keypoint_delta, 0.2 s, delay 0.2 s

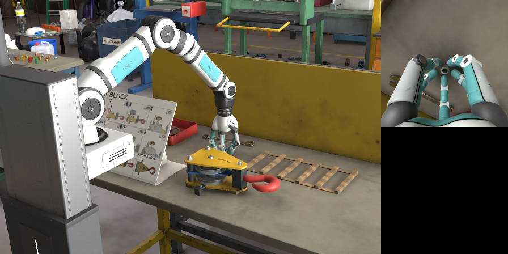R 105 818 1891, 0 100 0, -80 0 59, 31, tips 0 -24 147, 23 -7 146, 14 19 147, -14 19 147, -23 -7 146. Base. Camera 833, -1 35 94, 100 4 0

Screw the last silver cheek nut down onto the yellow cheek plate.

R500500500490501506508501493t500505500i496501500m497495500r503495500l505502500 B500500500
